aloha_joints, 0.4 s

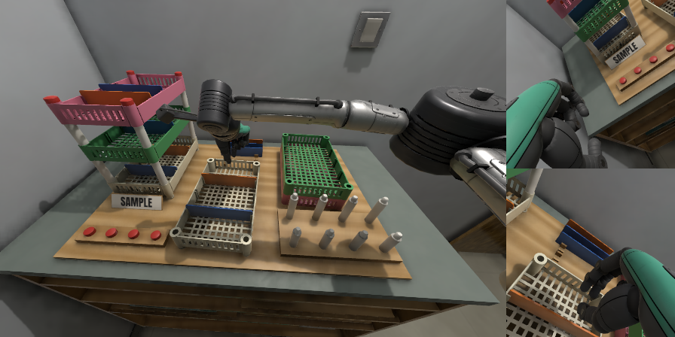R joints 105 20 -91 99 55 -91 90, 543 14 1013, 9 -2 -100, 98 -20 9, 13, tips 15 33 124, 23 61 125, 6 61 125, -10 40 66, -22 39 60. L joints 120 134 -67 132 111 -92 -6, 227 445 1111, 0 0 -100, -99 15 0, 19, tips 17 -23 107, 17 -71 107, 7 -44 74, -10 -40 66, -21 -39 60. Torso joints 236. Base. Camera 147 -9 1297, 76 -9 -64, -10 -99 1
[2.095, 2.336, -1.177, 2.308, 1.930, -1.608, -0.107, 0.19, 0.017, -0.023, 0.107, 0.017, -0.071, 0.107, 0.007, -0.044, 0.074, -0.010, -0.040, 0.066, -0.021, -0.039, 0.060, 1.838, 0.351, -1.588, 1.735, 0.959, -1.584, 1.576, 0.13, 0.015, 0.033, 0.124, 0.023, 0.061, 0.125, 0.006, 0.061, 0.125, -0.010, 0.040, 0.066, -0.022, 0.039, 0.060, 0.236, 0.000, 0.000, 0.000]

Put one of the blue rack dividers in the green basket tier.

[2.095, 2.336, -1.176, 2.307, 1.930, -1.609, -0.107, 0.20, 0.017, -0.023, 0.107, 0.017, -0.071, 0.108, 0.006, -0.044, 0.074, -0.010, -0.040, 0.066, -0.021, -0.039, 0.060, 1.759, 0.298, -1.606, 1.403, 0.884, -1.372, 1.379, 0.13, 0.015, 0.033, 0.124, 0.023, 0.061, 0.125, 0.006, 0.060, 0.125, -0.010, 0.040, 0.066, -0.022, 0.039, 0.060, 0.236, 0.000, 0.000, 0.000]
